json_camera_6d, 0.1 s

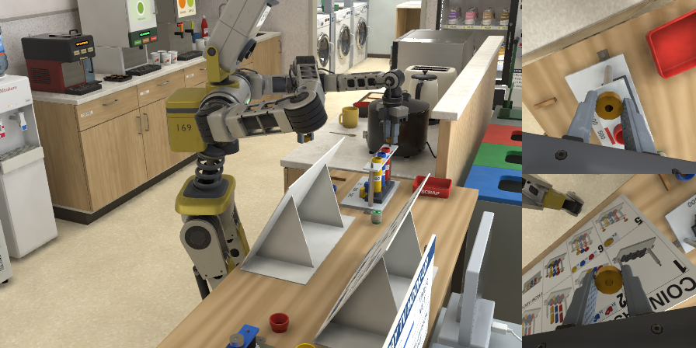R 131 -108 1664, 3 93 37, 77 -26 58, 29. L 451 -123 1964, 4 93 37, 48 31 -82, 29. Base. Camera 804, -4 -93 -37
{"right": {"position": [0.131, -0.108, 1.664], "rotation": [-0.638, -0.267, 0.722, 0.769, -0.262, 0.582], "gripper": 0.029}, "left": {"position": [0.451, -0.123, 1.964], "rotation": [0.877, -0.209, 0.433, 0.479, 0.307, -0.822], "gripper": 0.029}, "base": [0.000, 0.000, 0.000]}

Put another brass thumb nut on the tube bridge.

{"right": {"position": [0.131, -0.108, 1.664], "rotation": [-0.638, -0.267, 0.722, 0.769, -0.262, 0.582], "gripper": 0.000}, "left": {"position": [0.451, -0.117, 1.966], "rotation": [0.877, -0.209, 0.432, 0.479, 0.307, -0.823], "gripper": 0.019}, "base": [0.000, 0.000, 0.000]}
